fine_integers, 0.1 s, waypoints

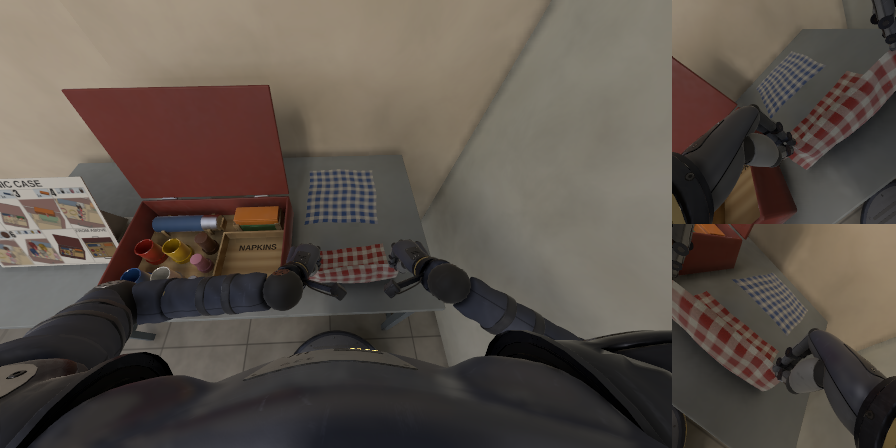R 351 -184 124, 8 2 -100, 98 19 8, 0, tips 16 43 123, 24 47 125, 6 49 125, -10 43 56, -22 42 51. L 352 47 123, 7 -2 -100, -97 22 -7, 0, tips 16 -42 124, 25 -50 126, 6 -46 125, -10 -43 56, -22 -42 51. Base. Head -3 58. Camera 118 -4 727, 53 -3 -85, -5 -100 0
35078,-18414,12357,19647,23855,993,0,1587,4284,12262,2358,4691,12454,555,4876,12460,-994,4348,5566,-2188,4178,5095,35217,4675,12304,-19298,24188,-887,0,1588,-4155,12449,2491,-4997,12553,620,-4647,12466,-1000,-4276,5600,-2178,-4178,5103,0,0,0,-526,10134

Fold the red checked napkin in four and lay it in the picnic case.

35936,-18568,12193,19749,23826,943,0,1909,7139,10671,1801,3215,11690,450,3319,11494,-1005,4374,5539,-2149,4183,5111,35751,4625,11691,-19306,24184,-877,0,1928,-7662,10525,1819,-3241,11681,379,-3125,11469,-1011,-4302,5578,-2120,-4103,5125,0,0,11,-525,10108
